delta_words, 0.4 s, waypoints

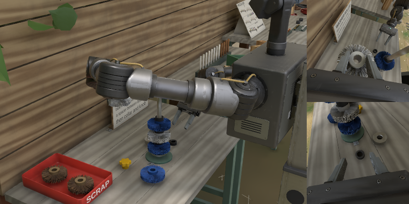R 128 829 1612, -49 64 -60, -78 0 63, 60. L -142 617 1464, 31 65 70, 91 1 -40, 41. Camera 914, 0 41 91, 100 0 0

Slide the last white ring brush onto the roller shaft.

R right 2 down 7 away 4 tipaway 0 L right 78 up 97 near 2 tipaway 0 close 10
